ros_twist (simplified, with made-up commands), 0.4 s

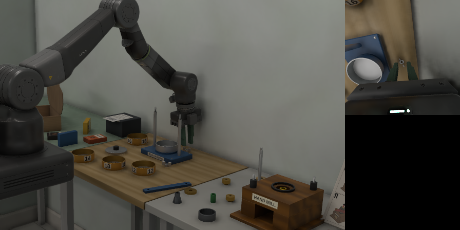R 730 -14 40, 9 -1 -100, 99 -11 9, 23. Base. Camera -674 -1419 658, 66 70 -25, 73 -68 3

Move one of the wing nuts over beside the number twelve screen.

twist: {linear: {x: -0.001, y: 0.002, z: -0.054}, angular: {x: 0.00, y: 0.00, z: 0.00}}
gripper: {position: 0.023}
cmd_vel: {linear: {x: 0.000, y: 0.000}, angular: {z: 0.000}}
